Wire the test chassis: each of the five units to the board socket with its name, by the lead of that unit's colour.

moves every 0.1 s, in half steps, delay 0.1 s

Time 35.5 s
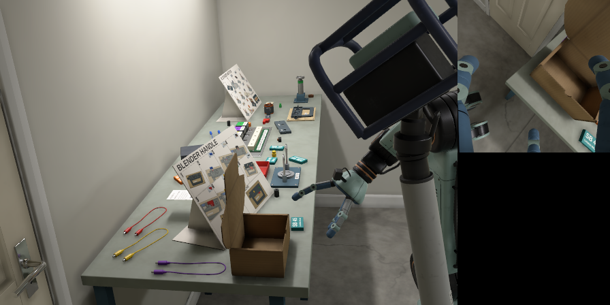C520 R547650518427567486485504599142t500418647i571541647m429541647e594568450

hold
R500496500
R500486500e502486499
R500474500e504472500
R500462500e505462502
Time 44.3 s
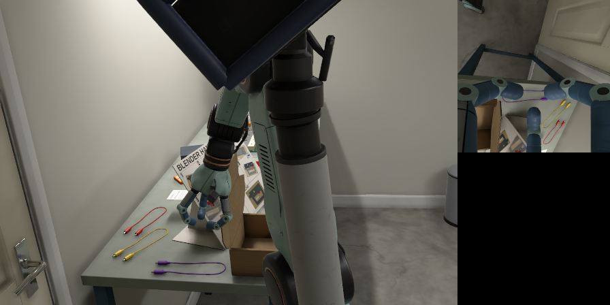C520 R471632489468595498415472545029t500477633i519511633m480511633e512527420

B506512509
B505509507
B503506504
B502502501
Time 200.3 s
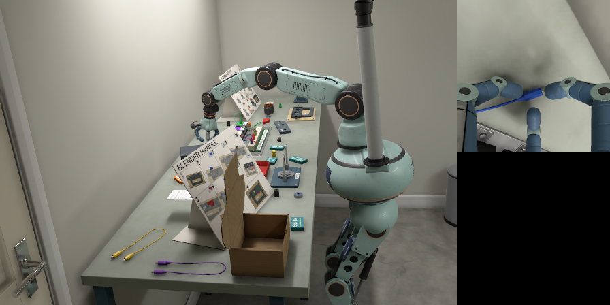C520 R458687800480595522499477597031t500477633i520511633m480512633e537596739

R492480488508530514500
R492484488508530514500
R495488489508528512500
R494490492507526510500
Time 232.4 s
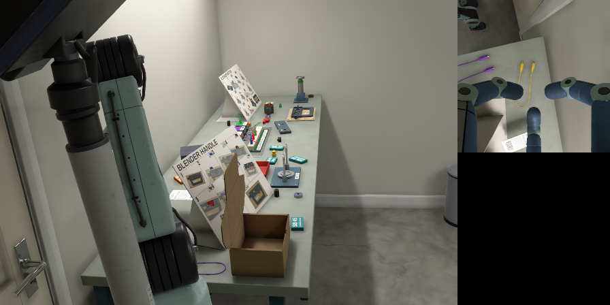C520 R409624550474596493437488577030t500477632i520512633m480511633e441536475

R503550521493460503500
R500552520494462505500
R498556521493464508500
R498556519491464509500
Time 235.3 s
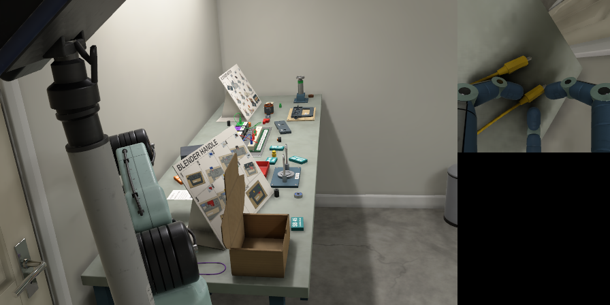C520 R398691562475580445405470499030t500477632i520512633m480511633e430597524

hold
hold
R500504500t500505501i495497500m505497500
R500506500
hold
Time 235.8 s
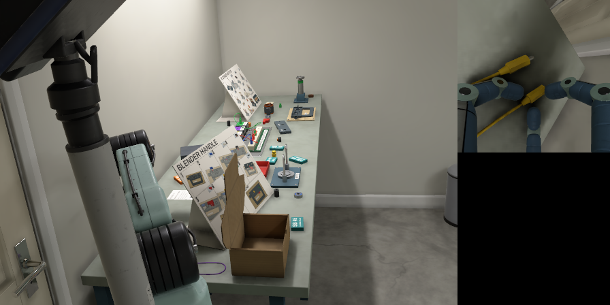C520 R399691562476580445404470499028t500478632i520511633m481511633e430597524

R497506499t500504500i495497500m505497500
Rt500504500i495497500m505497500
R499506498m505497500
Rt500504500i495497499m505497499
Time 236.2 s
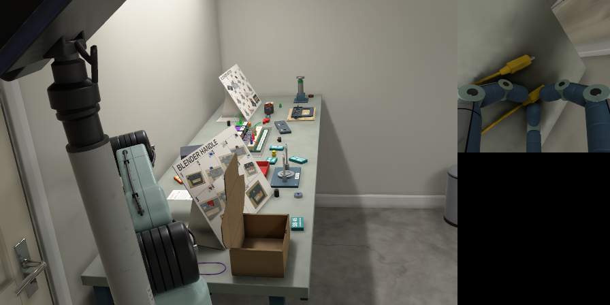C520 R399692562476580445404471499015t500485632i514508633m487508633e430597524

R499504498t500504500i495497499m505497499
Rt500500499i498499499m502498498
Rt500503497i496498497m505496495
Ri497498498
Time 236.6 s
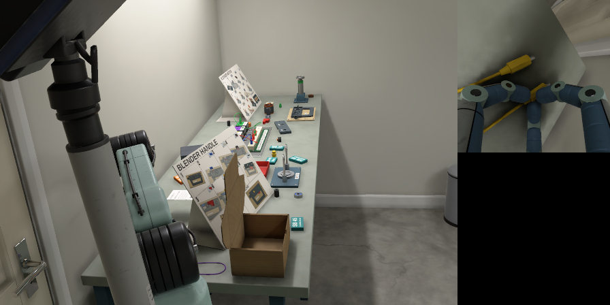C520 R398692562476580445405470499009t500487633i510506632m490507634e430597524

R500500500m505497496
R500494500i499499500
R501490497
R501486497t500503498i499499500m504497498
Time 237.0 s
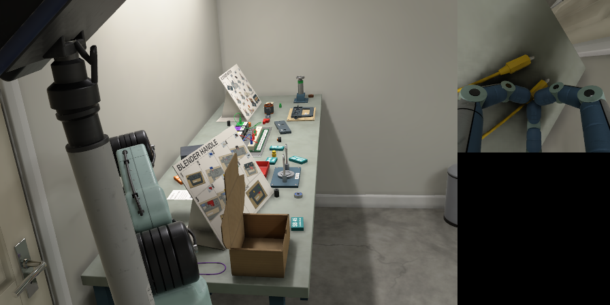C520 R398691562475580445405470499006t500487632i508505630m491506632e430597524

R502484499502500499500t500505497i497499499m504496497
R502480499t500504498i499499500m502496498
R501464497502500499500t500503498i498499499
R503444497506502499500t500502499
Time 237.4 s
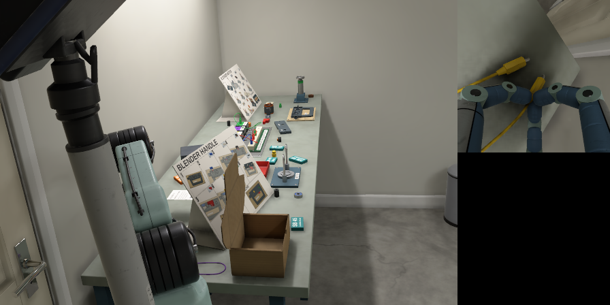C520 R399688562476580446405470499003t500488631i507504630m492506632e430593523

R505420491510504498500m501497499
R505406487516506497500m502496498
R501400484521508497500t500503498i498499498m503496497
R501398482524508495500t500504498i497498498m506496496
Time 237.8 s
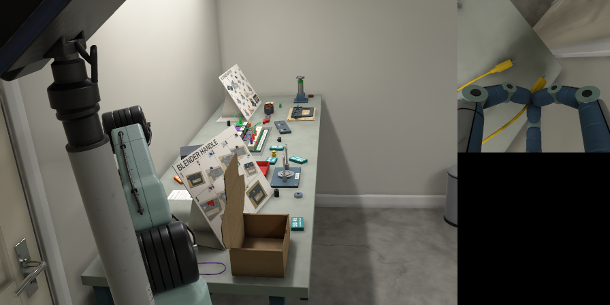C520 R399672561475585453404472499003t500488631i507503630m492505632e431576516

R502396479526510495500
R501398478529512496500
R501404478529512496500i497499499
R500410480527512496500m506496496
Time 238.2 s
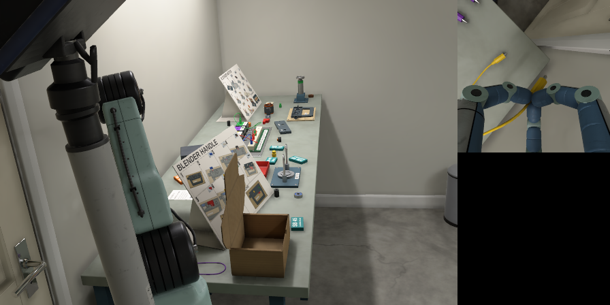C520 R399648556475594476403475502002t500489632i506503629m492505632e434548493

R500434485521508497500t500504498
R499454489513506499500
R500478496506502499500
R500492500
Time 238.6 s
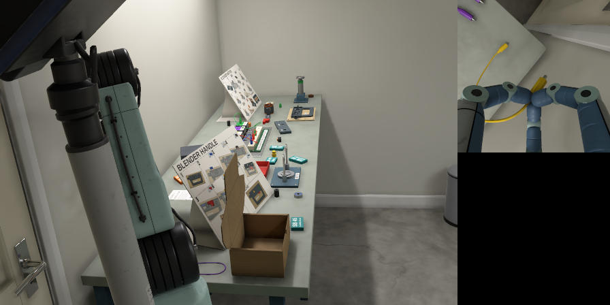C520 R399635554476597491403476504002t500489632i506503630m492505633e436540482

hold
hold
hold
hold
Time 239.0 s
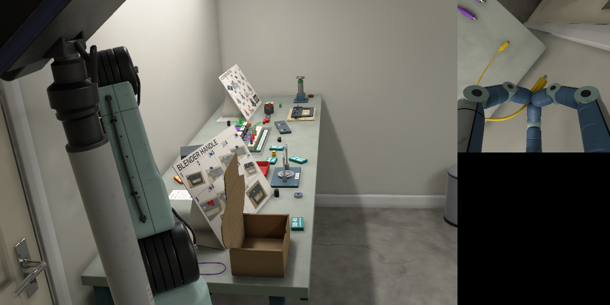C520 R399635554476597491403476504002t500489632i506503630m492505633e436540482

hold
R499492494504504500500
R499478487509506500500
R500454485515508500500
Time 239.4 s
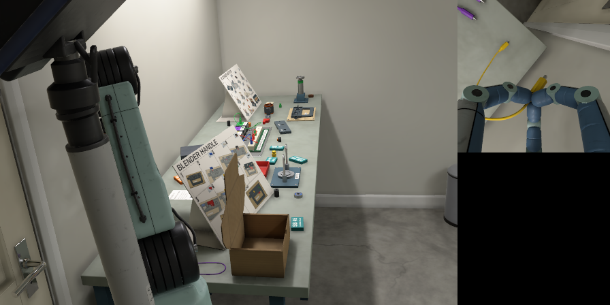C520 R399633553476597493403476505002t500489632i506503630m492505633e437538479

R500432487522510499500
R501414484522510499500
R503400483522512501500
R506394484522512501500
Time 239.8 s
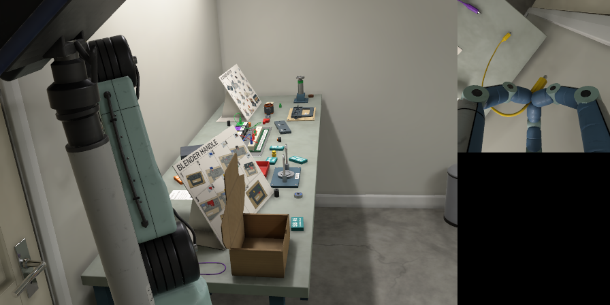C520 R399620551477597507403476508002t500489632i506503630m492505633e439533467

R511388480521514502500
R515392480518514501500
R518390483516514501500
R523394483513512500500t500505497i496499498m507495495
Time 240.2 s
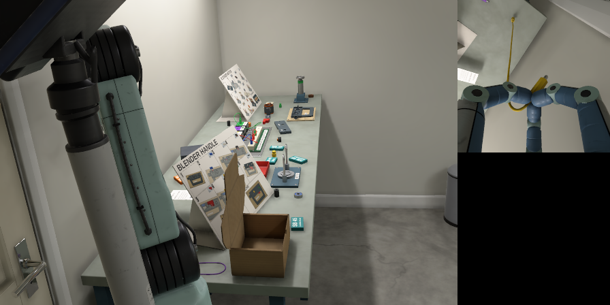C520 R402594547478594527405473514002t500489632i506503630m492505633e446527447

R526396486513512500500
R527398488513514500500i496498498m508495494
R529404487512514501500t500506496i495498497
R542416487508512498500t500507496i494497497m510494493
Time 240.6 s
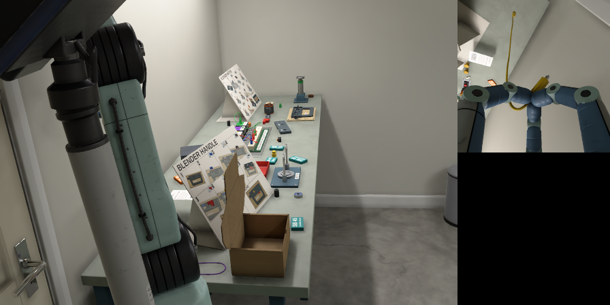C520 R408571544480590538407471521002t500489632i506503630m492505633e449526438

R550436488504510498500
R534460493502506499500
Rt500507495i493497496
Rt500506496i494498497m509494493
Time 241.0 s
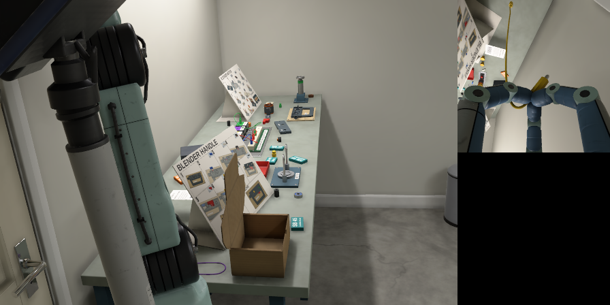C520 R416559542483589542408470526001t500489633i505502630m492505633e450526435

Ri496498498m508495494
hold
hold
hold
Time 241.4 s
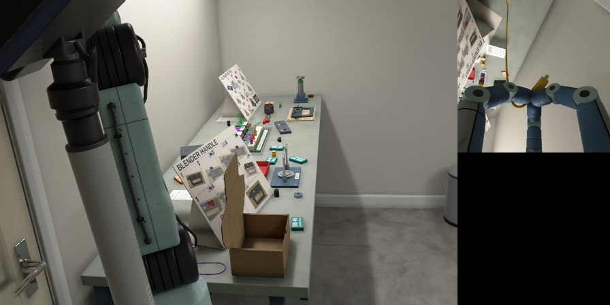C520 R416560542483589542408471526001t500489633i505502630m492505634e450526435

B499500500
B495500500
B488500500
R506500499 B480499500
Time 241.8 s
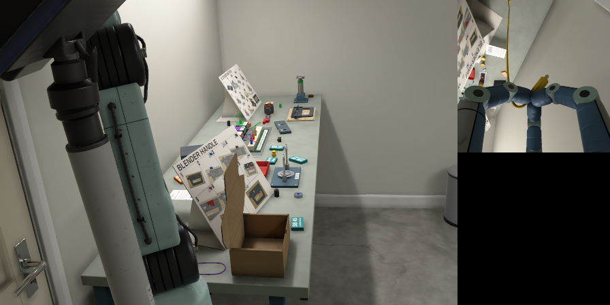C520 R416560542483589542408471526001t500489633i505502630m492505634e451526435

B472499500
B466499499
B459499499
B453499500
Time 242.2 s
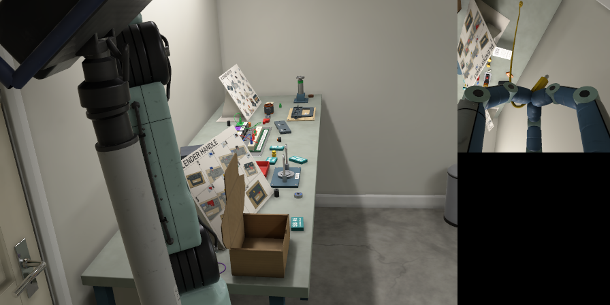C520 R429560540484589542408471526001t500489633i505502630m492505634e466526432

B447499500
B443499499
B438499499
B435499500
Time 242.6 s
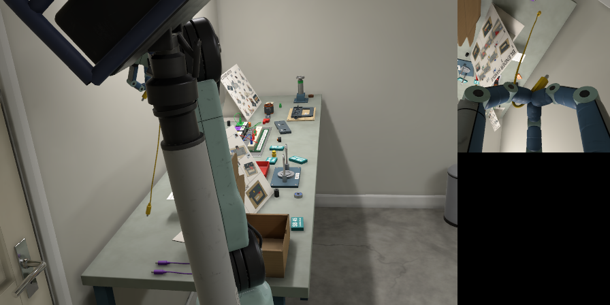C520 R449560536484589542408471526001t500489633i505502630m492505634e484526429

B431498500
B429498499
B428498499
B428499499
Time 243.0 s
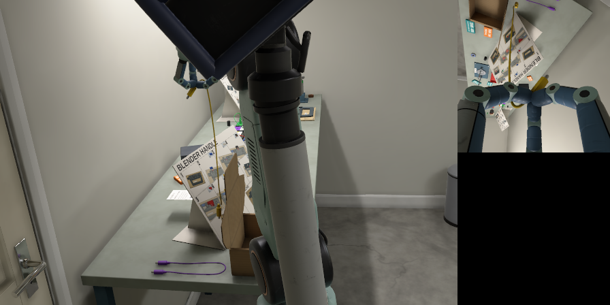C520 R479560531484589542408471526001t500489633i505502630m492505634e512526423

B428499499
B431498499
B432498500
B435499500
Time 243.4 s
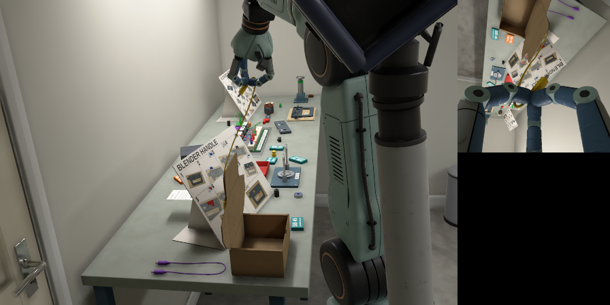C520 R513560524484589542408471526001t500489633i505502630m492505634e550526416

B437499499
B442499499
B447499499
B452499500
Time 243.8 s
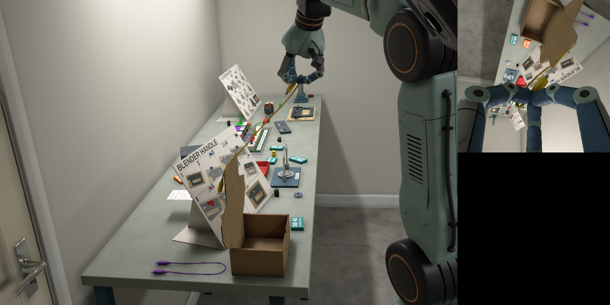C520 R540560519484589542408471526001t500489633i505502630m492505634e575526411

B460499500
B466499500
B472499500
B479499500
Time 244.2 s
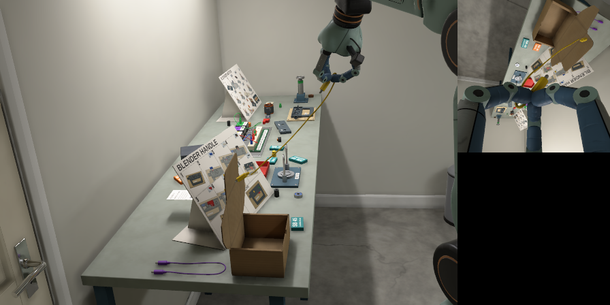C520 R555560516484589542408471526001t500489633i505502630m492505634e588526409

B487500500
B495500499
hold
B500498500
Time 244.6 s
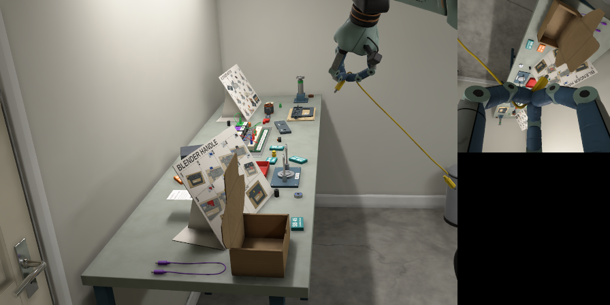C520 R561560515483589542408470527001t500489633i505502630m492505634e594526408

B500497501
B500495500
B501494500
B501493500
